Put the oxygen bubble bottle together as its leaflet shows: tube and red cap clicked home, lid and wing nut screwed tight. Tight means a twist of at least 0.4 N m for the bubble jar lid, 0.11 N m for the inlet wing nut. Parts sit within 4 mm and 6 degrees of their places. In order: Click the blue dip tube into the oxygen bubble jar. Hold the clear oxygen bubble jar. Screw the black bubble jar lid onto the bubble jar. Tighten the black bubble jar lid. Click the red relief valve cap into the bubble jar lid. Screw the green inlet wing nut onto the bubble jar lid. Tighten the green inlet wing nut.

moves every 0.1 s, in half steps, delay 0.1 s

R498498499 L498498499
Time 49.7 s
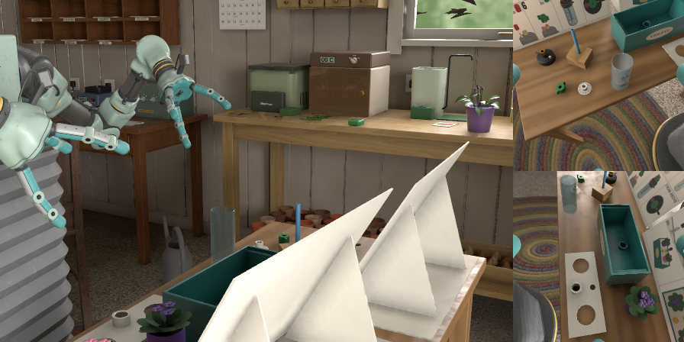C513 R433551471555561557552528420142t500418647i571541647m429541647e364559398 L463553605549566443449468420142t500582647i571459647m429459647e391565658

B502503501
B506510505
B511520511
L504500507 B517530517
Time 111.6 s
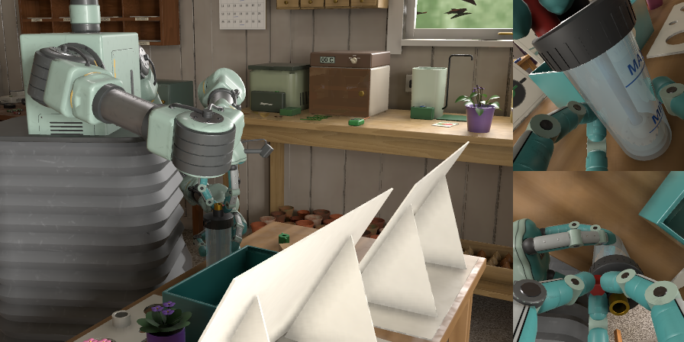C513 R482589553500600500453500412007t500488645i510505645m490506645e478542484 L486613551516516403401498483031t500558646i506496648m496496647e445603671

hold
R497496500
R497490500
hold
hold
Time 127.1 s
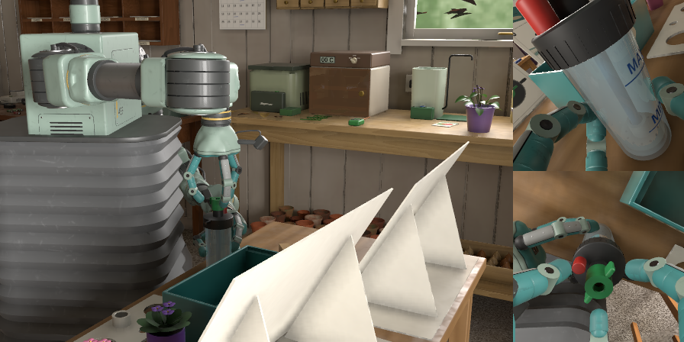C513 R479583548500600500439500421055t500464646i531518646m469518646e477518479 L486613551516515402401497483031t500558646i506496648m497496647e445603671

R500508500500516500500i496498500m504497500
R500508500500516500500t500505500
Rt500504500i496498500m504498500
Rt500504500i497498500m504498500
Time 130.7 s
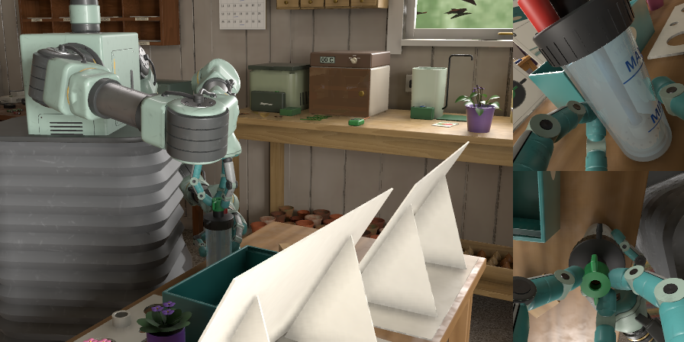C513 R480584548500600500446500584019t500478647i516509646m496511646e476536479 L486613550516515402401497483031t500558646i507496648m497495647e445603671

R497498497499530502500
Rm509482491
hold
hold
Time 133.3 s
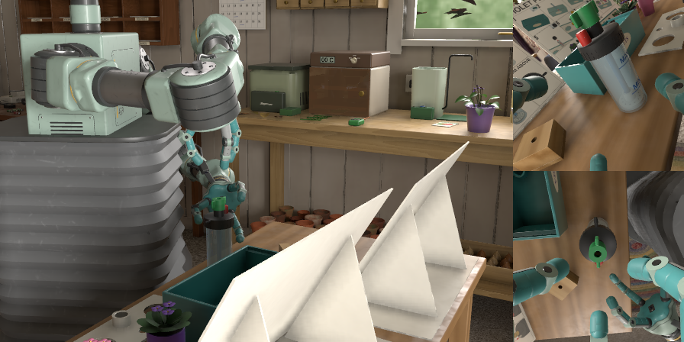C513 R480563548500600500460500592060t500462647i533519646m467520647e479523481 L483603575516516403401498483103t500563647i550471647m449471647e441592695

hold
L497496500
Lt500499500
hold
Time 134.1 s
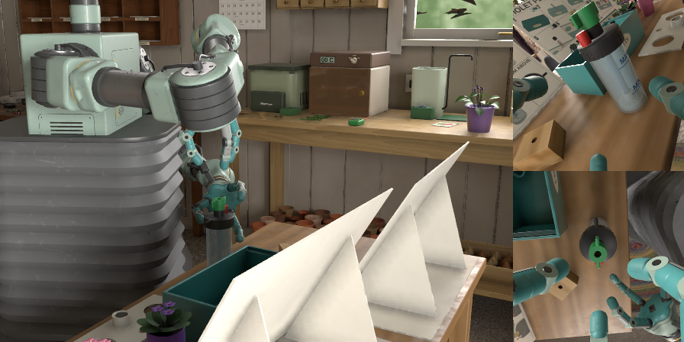C513 R480563548500600500460500592060t500462647i533519646m467520647e479523481 L482603575516516403401498483100t500558647i550471647m449471647e441592695

done
